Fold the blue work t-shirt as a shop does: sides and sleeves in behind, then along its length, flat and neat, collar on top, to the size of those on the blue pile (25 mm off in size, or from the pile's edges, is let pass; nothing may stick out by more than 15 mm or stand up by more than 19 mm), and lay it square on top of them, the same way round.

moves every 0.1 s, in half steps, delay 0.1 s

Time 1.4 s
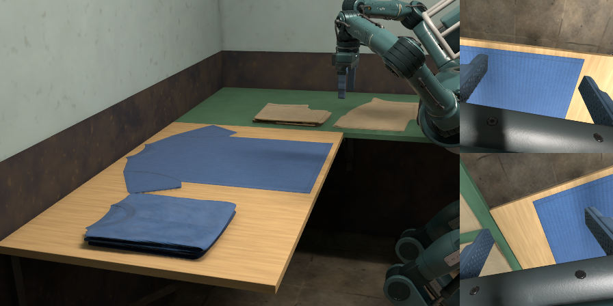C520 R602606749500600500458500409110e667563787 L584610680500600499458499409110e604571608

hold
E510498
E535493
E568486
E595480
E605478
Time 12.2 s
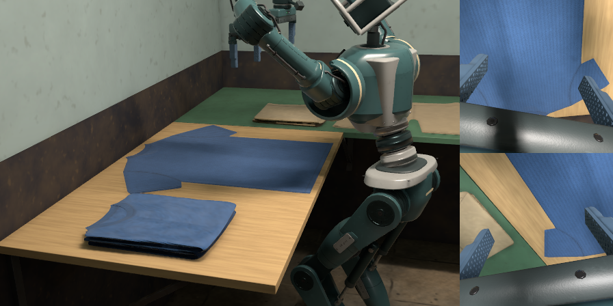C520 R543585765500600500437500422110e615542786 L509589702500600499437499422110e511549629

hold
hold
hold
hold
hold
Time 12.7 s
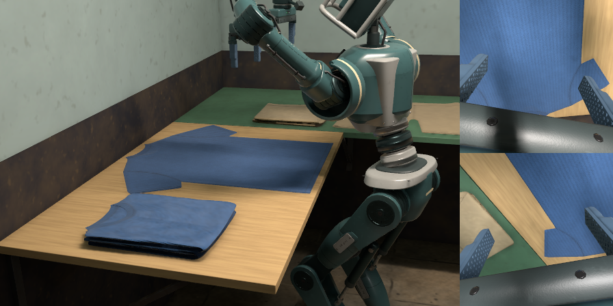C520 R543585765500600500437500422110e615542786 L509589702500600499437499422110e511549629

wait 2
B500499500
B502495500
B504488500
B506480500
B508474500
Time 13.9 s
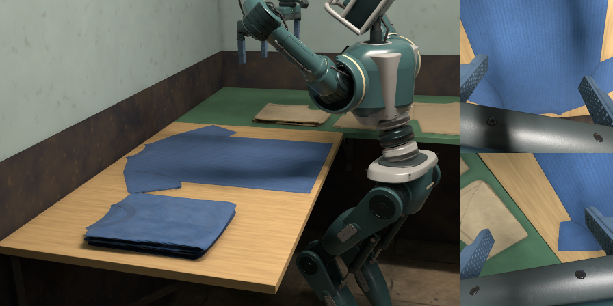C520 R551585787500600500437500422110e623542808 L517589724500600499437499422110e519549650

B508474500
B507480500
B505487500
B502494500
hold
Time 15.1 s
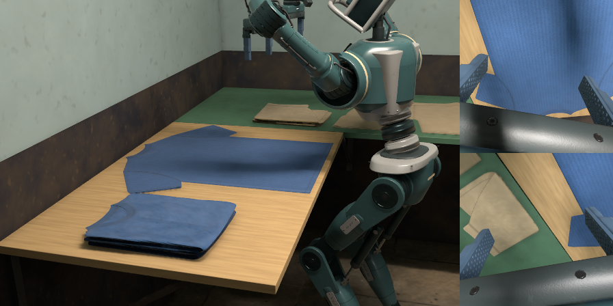C520 R554585796500600500437500423110e627542817 L520589733500600499437499422110e523549660

R511520486497496495500 L485512534504502505500
R514526483497496495493 L480516542504502505496
R517532479496496495500 L475520556505502506500
R519538474495494494495 L472524564508502507495
R523544469496494491500 L468530570510502511500e493496547
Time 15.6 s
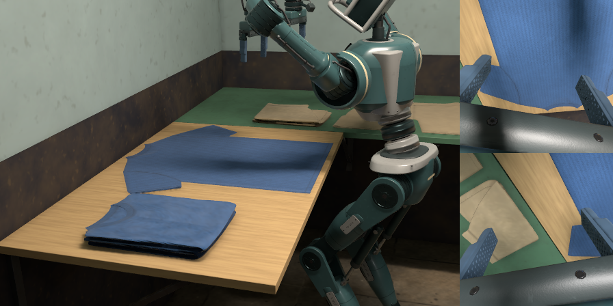C520 R558591791504600497440501420097e627544819 L515593745495600504436500423098e520549669

R524548467495492489495 L465536576510502511495e495498551
R526552466493492490500e494508505 L462538579511502510500e490504555
R524556467493492490495e492510506 L462542579512502512495e488510554
R524556467495492489500e487512506 L462544575512502512500e490512553
R524556467495492489494e483514506 L464548574510502513495e490516553
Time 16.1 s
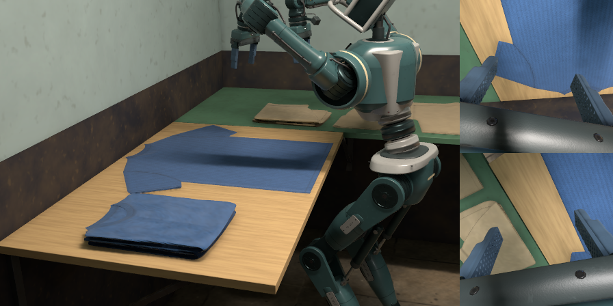C520 R565605782514599493446502416087e624547821 L506603765486598513434500425087e518550684

R525554469493492490500e481516507 L463548572510502513500e491518553
R524556471492492488495e479518507 L462550570512504512495e492520550
R522556472493492490500e476518505 L462552566512504512500
R521556470493492490494e475518503 L464552565512502512495
R521556470495492489500 L465554563512502512500
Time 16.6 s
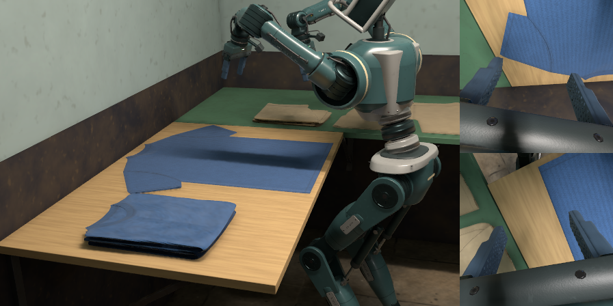C520 R571619775524597490452502413076e620550822 L497616782477595522432501427077e516555695

R520558473495492489495 L466556560510502513495
R520558476493492490500 L465556558510502513500
R519558476493492490495 L466558555512502512496
R520558476495492489500e465526496 L466560551512502512500e488548536
R517558475495492489494e464526493 L465560549512502512495e488554536
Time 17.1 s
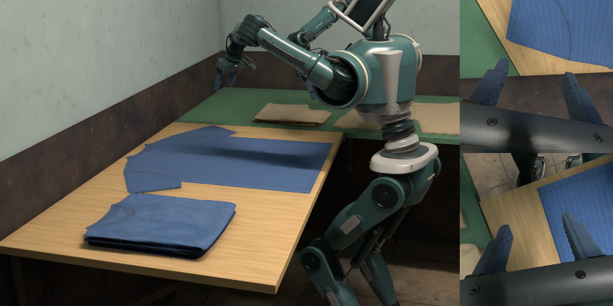C520 R577636767535593486459502409060e609559822 L488632800467588533430501429063e513567710

R518558476493492490500e464532494 L467560548512502512500
R519558478493492490495e465536496 L469562547510502513495
R517558479494494492500e464538494 L468562546510504513500e499556536
R515558480496494491500e465540492 L467562542510504511496e496566530
R513558481497494493500e466540489 L467562538509502509500
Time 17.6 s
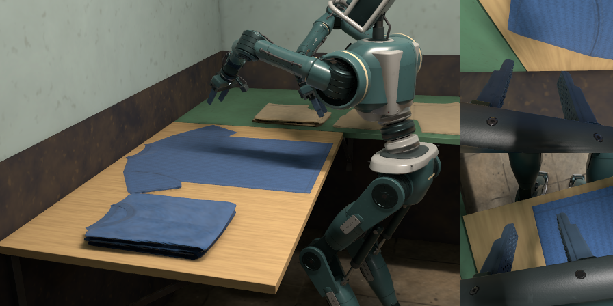C520 R581651761544589485465501406049e601566821 L481647812460581542428500430053e513578718

R511558482e471536489 L471562533509500509500
R510552484497500499500e476530491 L476560529
R509548487 L480558523
R507540490500500500500 L482552517
R505534491 L486544513
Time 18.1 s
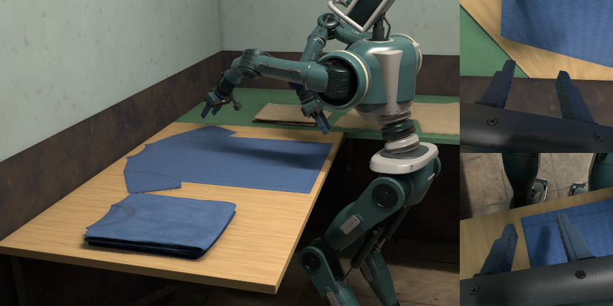C520 R584665756548586484468500405049e594576818 L474663821456577546427500431049e515594727

R504526494 L491532509
R503520497 L492524506
R501510497 L495512504
hold
hold
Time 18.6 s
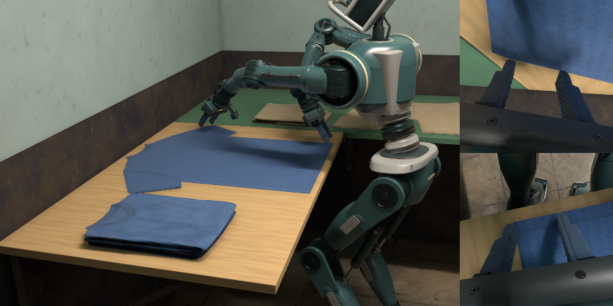C520 R585672755547587484468500405049e591580817 L471672823456577547428500431049e518603730

L500500500
hold
R500502500 L503504501
R498504501 L504504505
R498508501 L505506506
R498508501 L505508506
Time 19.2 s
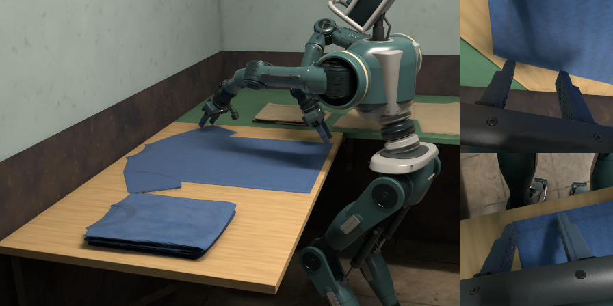C520 R585673755547587484468500405049e591580817 L472672824456577547428500431049e518603731

R498508501 L507508506
R498506501 L504506505
L501504502
hold
hold
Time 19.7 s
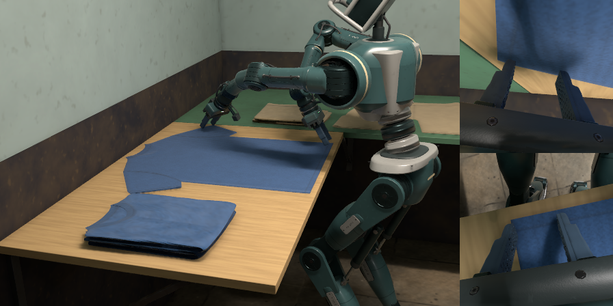C520 R585674755547587484468500405049e590581817 L473674825456577547428500431049e519605732

hold
R500502500 L500504500
R500504500 L500506500
R500506500 L500506500
R499504498500500500495 L500506500500502500495
R498504496 L499506498
R498504496500500500494 L497506497500500500495
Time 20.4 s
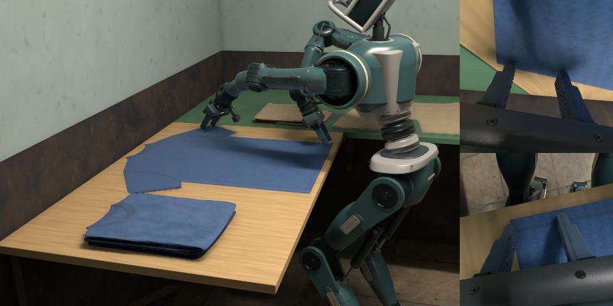C520 R585675755547587484468500405044e590582816 L473675825456577547427500432044e519606732

R497504495 L496506495
R497504495500500500495 L496508495500500500492
R499504494500500500492 L495508494
R500506496500500500492 L496508495500500500496
R498506496 L495508494
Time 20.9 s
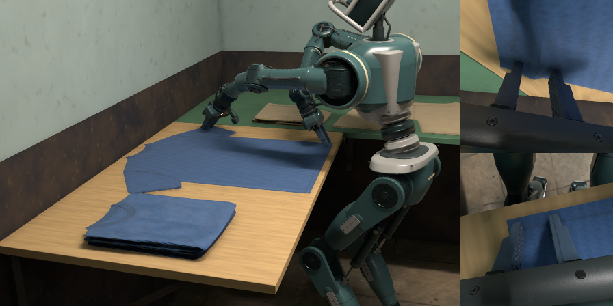C520 R584676753547587484468500405027e589583815 L472676824456576547427500432028e519606731

R497506495500500500497 L496508495499498498495
R497506495 L495510494
R497504495500500500494 L497510495497500499495
R497504495 L495510494
R497504495500500500495 L496510495499500498494
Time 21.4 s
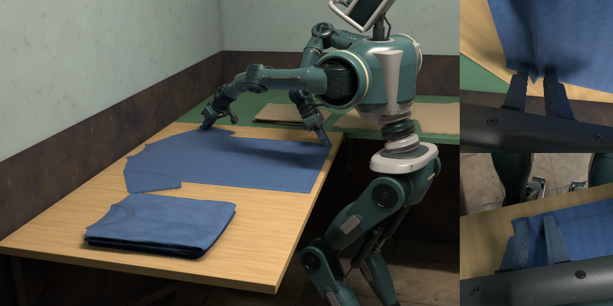C520 R584676752547587484468500405017e588583814 L471676823456576547427500431018e518606731

R497504495 L495510494
R497504495500500500496 L497508495498500501496
R497504495 L495510494498500501500
R497504495500500500497 L495510494499500498497
R497504495
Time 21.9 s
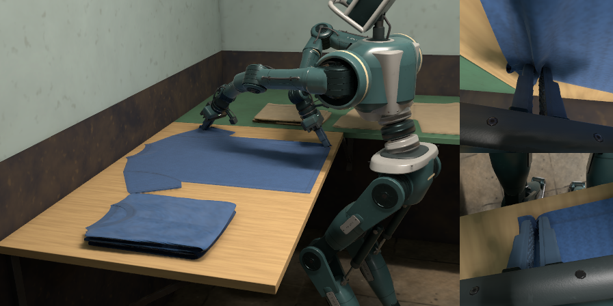C520 R583676751548587484468500405005e587584813 L469676822455576547427500431005e518606730

R497504495 L495510494
hold
L497510495
R499506498500500500490
hold
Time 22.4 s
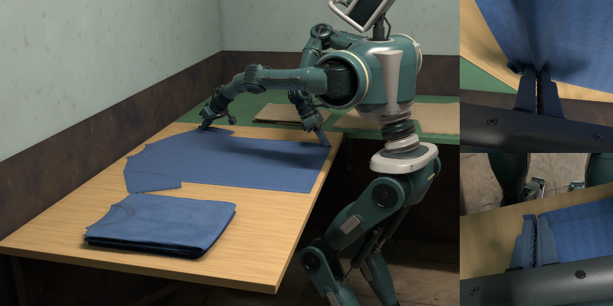C520 R583676750548587484468500405004e587584813 L469676821456576548427501431004e517606729

R500504500
L498510496
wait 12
L498512496
hold
hold
R500506500 L498510496
hold
hold
R500504500
hold
hold
hold
hold
hold
hold
R500506500
hold
R500504500
hold
hold
hold
hold
hold
hold
R500506500
hold
hold
R500504500
hold
hold
hold
hold
hold
R500506500
hold
R500504500
hold
hold
hold
hold
R500502500498500501500 L497504495496498500500
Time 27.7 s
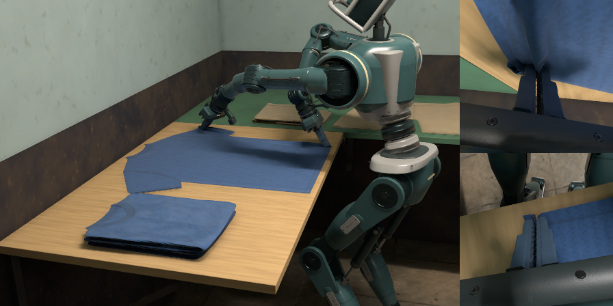C520 R583676750548587485468501405003e587584813 L469676821456576548427501431004e517606729

L495498489496496500500
L494490487497494499500
R499500498 L492480484498494501500
L493474481500492500500
L491470476500490500500
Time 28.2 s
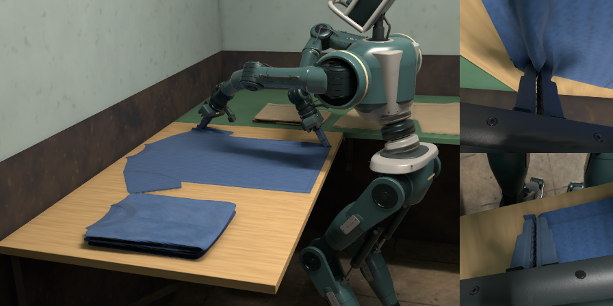C520 R583676750547587484468500405003e587584813 L467673818454577544430499428004e516604728

R500498500 L489466472500488500500
L488464470500488500500e482474471
R501496497 L488462466500488500500e480474467
R501496497 L486460465500486500500
R499494498 L488460464500486500500
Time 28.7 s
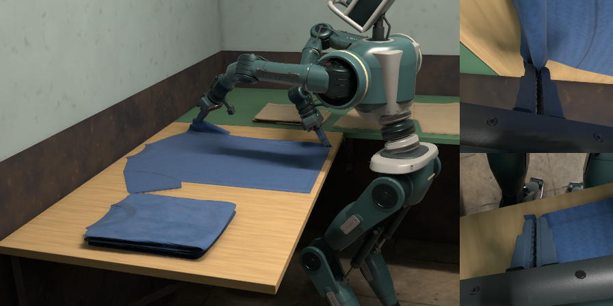C520 R583675749547587484468500405003e587584813 L464664810449577539439499421004e511596721

R498492496 L488464464499486498500
R497488493 L488464464499486498500
R497486488 L488462464500486500500
R496482486 L487462462500486500500
R495480485 L487460462500486500500
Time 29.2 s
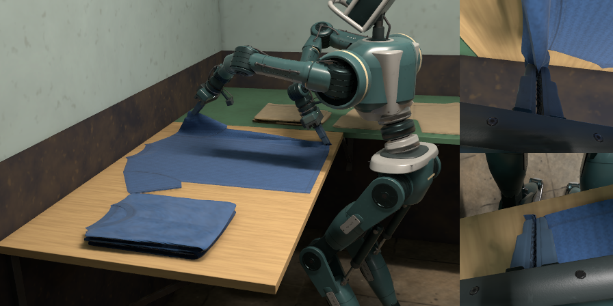C520 R582672747547587484468500405003e587582812 L461653800445577532449499414004e508588713

R493478481 L487460462500486500500e497468475
R491476476 L487460462500486500500
R491478476 L487464462500486500500
R494482477 L488468459500486500500
R494486478 L486472456500486500500
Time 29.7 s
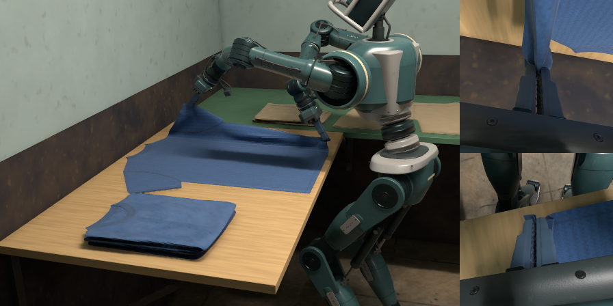C520 R580666741547587484468500405003e585580808 L457642788441577524462499407004e506579705

R493488479 L484478452500486500500
R493494479 L484490450500486500500e495486471
R493500479 L484502450499486498500
R493504479 L484514452499486498500
R493508479 L485524454500486500500e487522473
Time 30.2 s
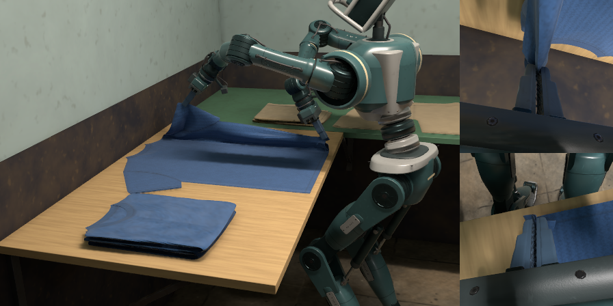C520 R578664735547587484468500405003e582580804 L452640775439577516475499403004e505577696

R493510481 L486534456498486501500
R493512481 L485538458500486500500
R495512485e491502480 L486540460500486500500
R495514485e492504482 L488542459500486500500
R496516486 L489542461500486500500
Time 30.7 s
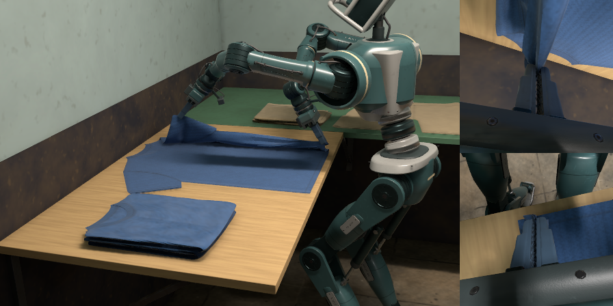C520 R577667731548586484468500405003e580582800 L449649765437577508486499401004e503582692

R497516488 L489540461500486500500
R495516489 L489540463498486501500e492532484
R496514491 L489540463498486501500
R498514492 L488540464500486500500
R498512492 L488538466500486500500
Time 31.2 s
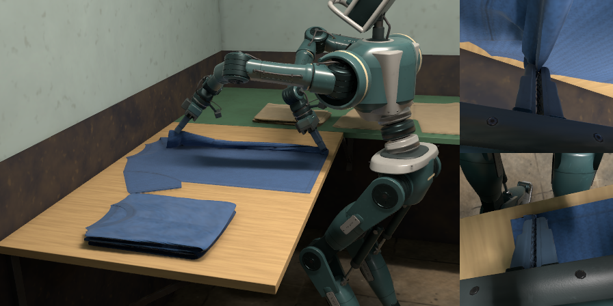C520 R576672728547587484468500405003e578585796 L445661754436577499500499400004e501590688

R497510495 L491538467500486500500
R498510496e497514499 L491540467500486500500
R499508498e498522505 L491536471500488500500
R499506498e499522507 L494532477500490500500
Re499514503 L495526480500492500500
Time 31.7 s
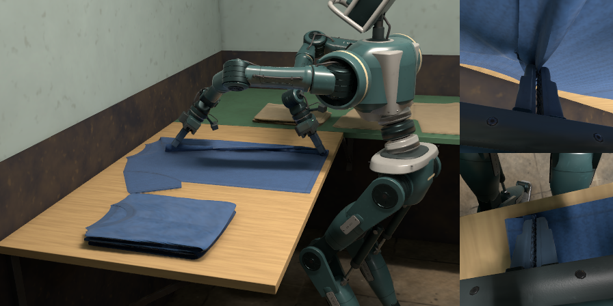C520 R575674727548586484468500405003e577588796 L443670747437577492511499401004e500594687

R499504498 L496524482500494500500
L498516486501494502500
R502504499 L499512489
L499510494500498500500
hold
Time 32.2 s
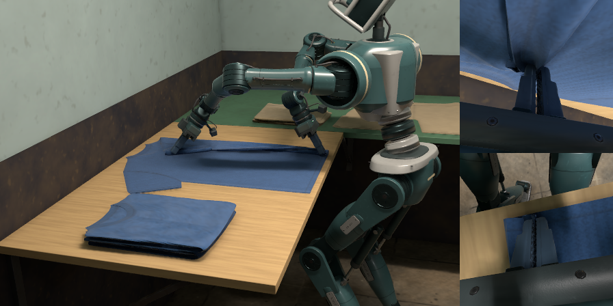C520 R575674726547587484468499405003e577590796 L443675743437577489516500401004e500597686

hold
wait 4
R499500498500500500510 L499500498499500498508
R498496496500500500509 L498496496
R497492495500500500516 L497490493500500500520
R496492491 L496488491500500500500
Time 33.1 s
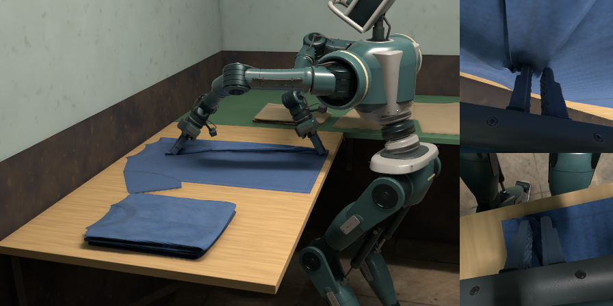C520 R575673726547587484468499405014e577590796 L442674742437577489516500401021e500596685

R496494486500500500522 L494492487500500500515
R495496485 L494496487
R494498483500500500518e495510489 L493496485500500500517
R494498483e495512489 L492496484
R493496481e495512489 L491496480
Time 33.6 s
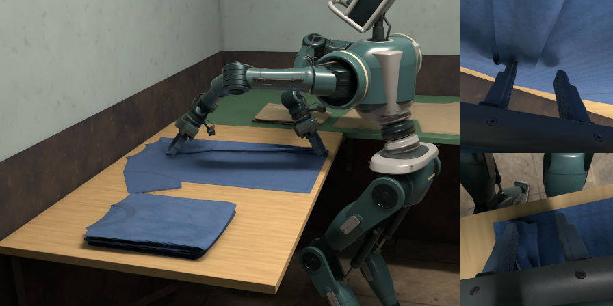C520 R574672722547587484468499405049e576591794 L441672739437577489516500401049e500596682

R492494477e494518487 L487496473
R490494474e495524489 L484492466
R489492472e493518481 L483490459
R490486469e493506475 L482486457
R489478467e493510475 L482480456
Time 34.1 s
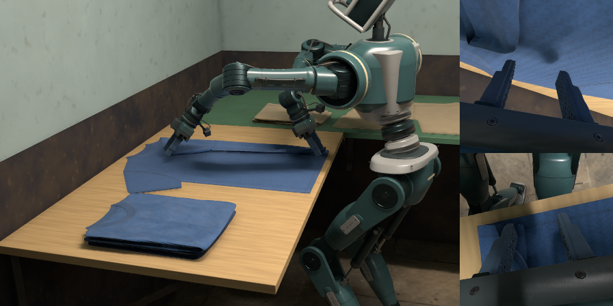C520 R571670714548586484468500405050e574595789 L436670729437577489516499401050e500594674

R487472468e495534489 L481472458
R487470482e498534496 L487476468e504500470
R484468494e500514500 L496480478e504504471
R478456501e500496500 L500478476e505506469
R474442506501500502500e503492501 L500468471e507502464
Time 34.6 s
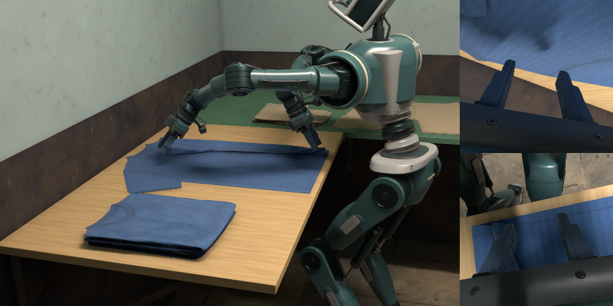C520 R567661710548586483468499405050e574600787 L434663721437577489516499401050e502593664

R464432517504504509500e502472508 L502462466e512490459
R457430531509510515500 L506456466499500498500
R461434549511512519500 L515458475497504495500
R470440563511512519500 L521462488498510490500
R476448573510510517500 L524466495499514487500
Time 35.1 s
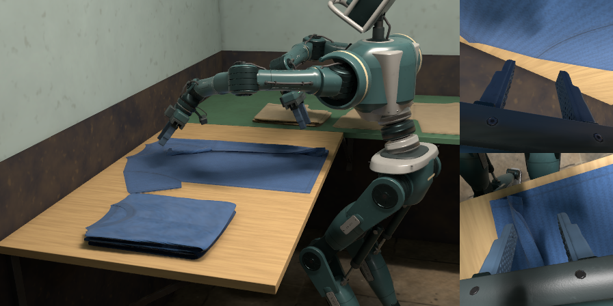C520 R558644718536592486462501408050e575591791 L436654714439579490514498401050e504591656

R482456581509510515500 L525466497498516486500
R489464586509510514500e538456562 L528468494498516486500
R497468588507508515500e545454563 L531468496498516486500
R501472588506506513500 L534470497497514484500
R503476591507506510500 L534470497497514484500
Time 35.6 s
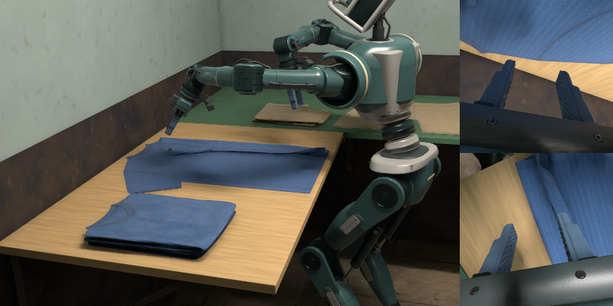C520 R555633743520598491453502412050e587577811 L444644712450587497498495400050e508588648

R505480592507508510500 L537472498498516486500
R509482591507508510500 L538470500498516486500
R512484592507506510500 L543472502498514486500
R512486592506506508500 L545472506498514486500
R514488593506506508500e565492549 L547474507497516484500
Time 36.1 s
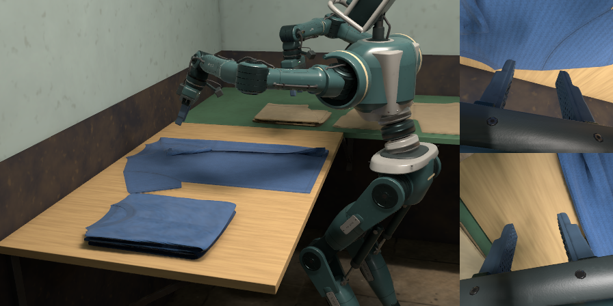C520 R557628768510599496447502415050e603575827 L455636713462592501483494402050e510587644

R516490592506504508500e568494546 L548474509497516484500
R516490592506504508500e568500541 L552476511498514486500
R516492592505506506500e567508540 L556478516498514486500
R518492591503506507500e567508535 L557480518498514486500
R520494590503504507500e570508532 L558480520498514486500
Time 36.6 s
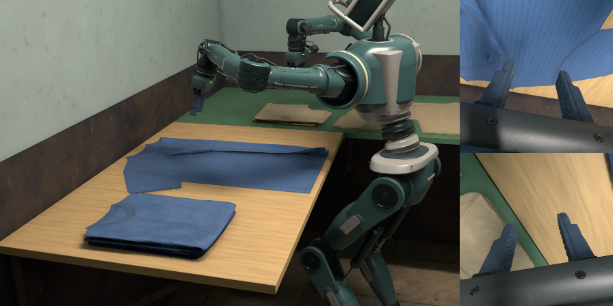C520 R561626791503600499443501418050e618575836 L468630715474596503470495405050e511585644

R520496590505504506500 L557484522498514486500
R520496590505504506500 L557486524499514487500
R522498591505504506500 L556488527499512487500e497484512
R524498590505506506500 L555488528499512487500e497482517
R521498583504504505500 L549490526498510490500e496482520
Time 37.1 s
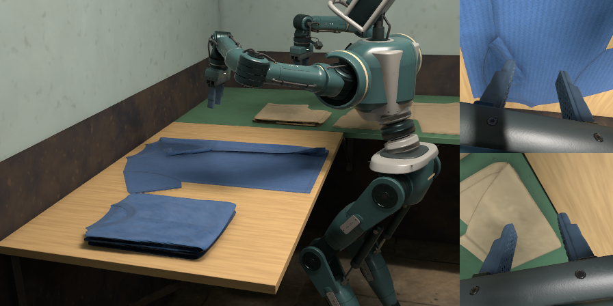C520 R567625818496600504439501420050e639580844 L485626722487599504457498410050e510581647

R518498571503504505500 L543494522498508492500
R514500553 L533494518499506494500
R511500537503502503500 L524496513500504496500
R505500520
hold
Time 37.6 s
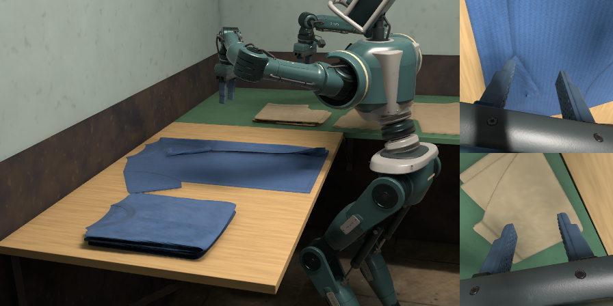C520 R570625831493600506438500422050e647582846 L493624726492600503452499412050e509579650

hold
hold
R499500487499498498500 L495506504500504500500
R499500474497498497497 L493510508500506500500
R499500459496496495500 L485516511500510500500
R500502447497494493500 L482520513500514500503
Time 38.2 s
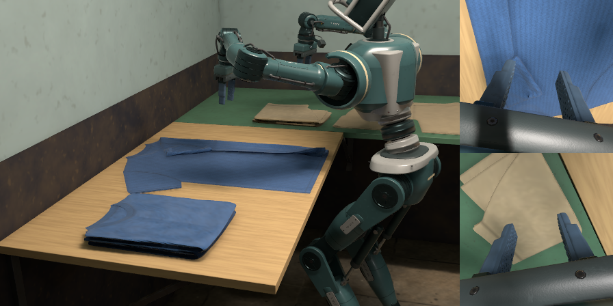C520 R570625829494600505438500421047e646582845 L492625727492600504450499413050e509579651

R500504434496494491500 L477526517500516500500
R500506423495494489495e461484492 L473530522503518501500
R500508414492492488500e453484489 L470532525503520501500
R500510410492490488497e448488487 L470534525501522502503
R501514411492490488500e445494486 L468534526501522502500
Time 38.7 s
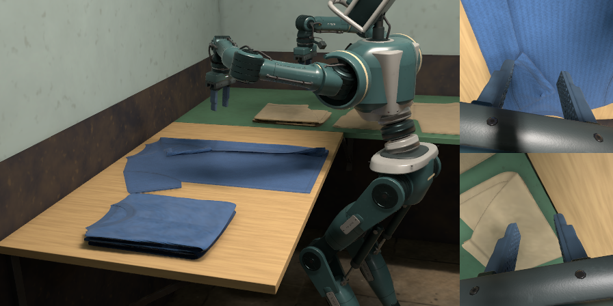C520 R570626810503600501443502418042e637579844 L485632732493600506437500422053e507581655

R503518411491490486496e441496483 L467534524503522501500
R503520411491490486500 L469534523503522501500
R503522412491490486497 L469534523501522502504
R506524413491490486500 L468532526501522502500
R507526415491490485496 L468534526503522501500
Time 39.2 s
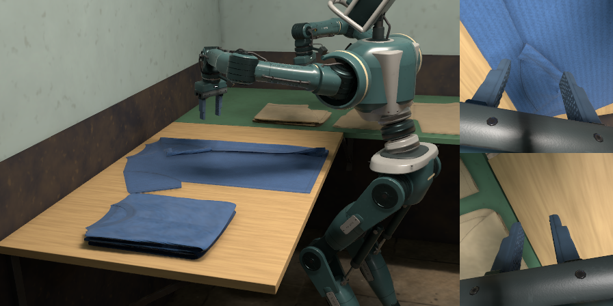C520 R571631783517598494453503412032e617579837 L476643740494599508421500438060e503585664

R507530415491490485500 L470534525503522501500
R508532417491490485496e437514463 L469534523501522502503
R510536418491488485500 L470534525501522502500
R511538420491488485496 L470534525501522502500
R511540420491488485500 L468534526503522501500e494512536
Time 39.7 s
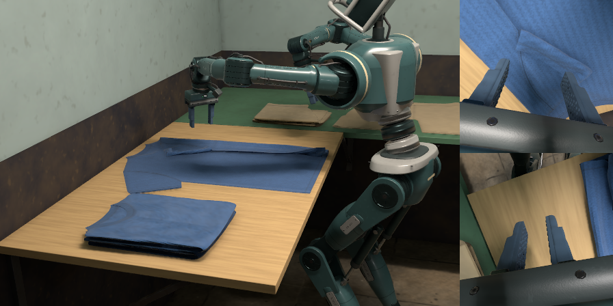C520 R573639763530595489461502408024e603582829 L469651746495599510411500454063e501588671

R513542423491490485500 L470534525503522501503
R513550432491494486500 L471532522501522502500
R511554444495498489500 L473530522501520502500
R511552457496500491500 L474526521500518500500
R509546467497500493500 L479522516500514500500
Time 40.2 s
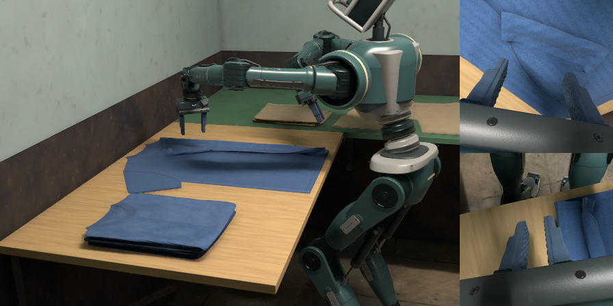C520 R577652744544589485468500405020e589593818 L461660752497599513404500473066e500593681

R505536478497500495500 L485516511501510502500
R504524485 L490512507501508502503
R505514491 L494506505
hold
hold
